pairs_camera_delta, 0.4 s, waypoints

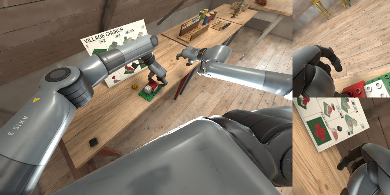R 239 -239 632, 4 1 100, -78 -63 4, 36, tips 17 10 123, 27 82 125, 6 43 75, -13 41 66. L 67 -87 601, 1 55 84, -91 -34 24, 28, tips 18 -16 107, 27 -77 108, 6 -44 74, -13 -40 66. Camera 533, 0 -54 -84

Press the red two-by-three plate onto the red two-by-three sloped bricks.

R: position x=+0 y=+0 z=+1 thumb thumb_x=-1 thumb_y=+0 thumb_z=+0 index index_x=+0 index_y=+0 index_z=+0 middle middle_x=+0 middle_y=+0 middle_z=+0 ring ring_x=+0 ring_y=+0 ring_z=-1 | L: position x=+1 y=+11 z=+16 rotation rx=-0.2 ry=+0.3 rz=+0.1 grip=+1 thumb thumb_x=+0 thumb_y=+2 thumb_z=+0 index index_x=+0 index_y=+0 index_z=+1 middle middle_x=+0 middle_y=+0 middle_z=+1 ring ring_x=+0 ring_y=+0 ring_z=+0
